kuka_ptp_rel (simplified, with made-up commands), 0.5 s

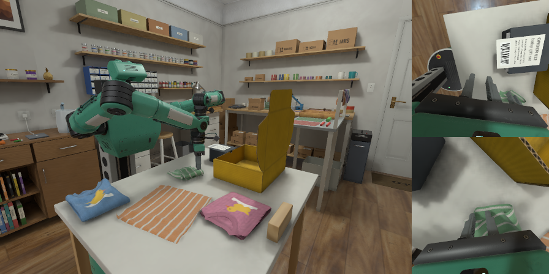R joints 111 3 -113 95 -70 68 35, 511 86 25, 1 -1 -100, 75 -66 2, 23. L joints 118 60 -100 134 109 -91 -35, 396 241 130, -1 0 -100, 95 -30 -1, 26. Torso joints 473. Base. Camera 1094 -590 401, -60 76 -25, 78 62 0

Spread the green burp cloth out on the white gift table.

R: PTP_REL {A1 -0.61, A2 -0.25, A3 -0.43, A4 -0.15, A5 -0.56, A6 -0.50, A7 0.18}
